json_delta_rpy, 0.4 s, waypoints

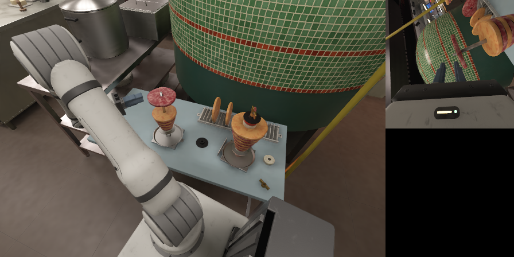R 420 -304 1101, -56 -83 2, 28 -21 -94, 21. Base. Head -61 50. Camera -39 84 1587, 31 -56 -77, -88 -48 0

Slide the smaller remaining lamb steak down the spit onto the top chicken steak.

{"arm": {"position": {"x": -14.6, "y": -25.5, "z": 27.9}, "rotation": {"roll": -24.7, "pitch": -31.2, "yaw": 3.1}, "grip": 0.17}, "head": {"pan": 0.1, "tilt": 0.0}}
